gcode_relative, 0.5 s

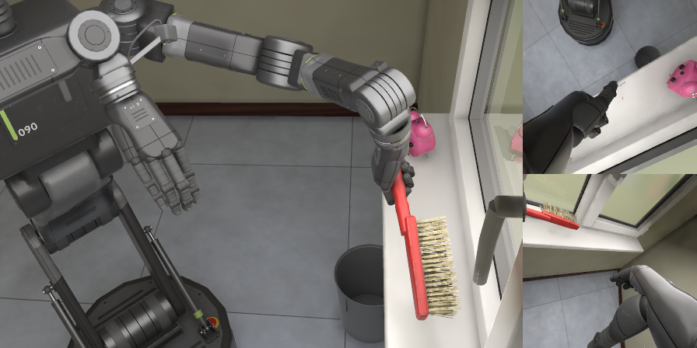R 431 74 269, 0 0 -100, 100 0 0, 96, tips 15 -12 123, 21 106 124, 4 106 125, -13 107 122, -28 104 102. L 587 461 118, 42 64 -65, 44 48 76, 0, tips 64 -95 80, 22 -48 71, 5 -42 67, -12 -46 72, -30 -56 81. Camera 1033 -141 867, -60 37 -70, 61 79 -10

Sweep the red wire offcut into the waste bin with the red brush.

T2 G91 G1 X-42.6 Y-59.8 Z-25.8 A-12.3 B0.6 C16.0 S0.0
T2 M100 (little) 0.0 1.0 -0.6
